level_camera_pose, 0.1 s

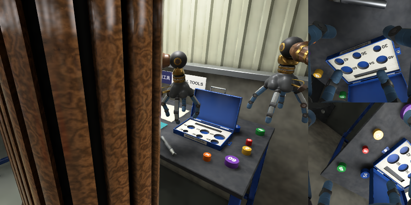R 551 340 787, 0 100 0, -73 0 68, 195, tips 0 -110 179, 109 0 179, 0 109 179, -109 0 179. L 143 407 899, 11 99 2, -94 9 34, 120, tips 0 70 179, 70 0 179, 0 -69 179, -69 0 179. Base. Camera 579, 0 36 93, 100 -1 0
R638585447500600500427500568195t500500500i500500500m500500500r500500500 L536602475511599502406509534120t500500500i500500500m500500500r500500500 B500500500

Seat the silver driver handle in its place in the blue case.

L531603472507600501408506539120t500501500
